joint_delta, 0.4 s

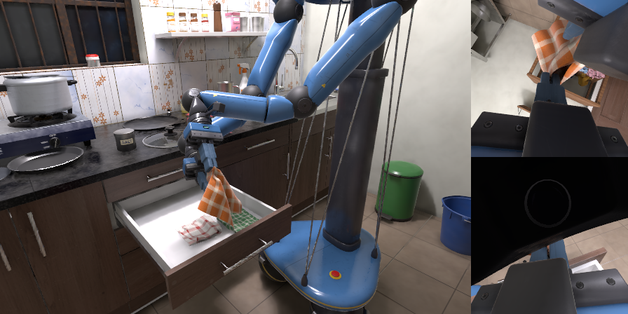R joints -11 28 49 75 -69 -103, 600 93 812, 12 94 -31, 99 -10 9, 7. L joints -29 35 65 -52 -109 -66, 603 115 892, 17 76 -63, -96 -2 -28, 3. Torso joints 631. Base. Camera 873 728 1182, -46 -81 -37, -86 50 -4

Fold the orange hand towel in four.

R500501495501501495498 L499499496502502504502 T541 B500500500
